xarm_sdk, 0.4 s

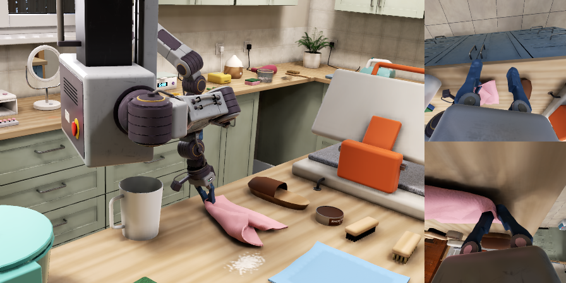R 333 56 29, 34 -9 -94, -34 92 -21, 3. L 360 261 164, 0 0 -100, 100 0 0, 44. Base. Camera -307 -1177 671, 44 84 -31, 90 -44 6
right.set_servo_cartesian([332.8, 56.1, 28.8, -167.4, 16.6, -156.3])
right.set_gripper_position(35)
left.set_servo_cartesian([359.8, 261.1, 164.4, -180.0, 0.1, 90.1])
left.set_gripper_position(521)
base.move(0.0, 0.0, 0.0)

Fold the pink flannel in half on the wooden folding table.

right.set_servo_cartesian([333.5, 56.9, 30.9, -167.5, 16.6, -156.3])
right.set_gripper_position(295)
left.set_servo_cartesian([360.1, 261.2, 164.4, -180.0, 0.1, 90.1])
base.move(0.1, 0.1, 0.0)
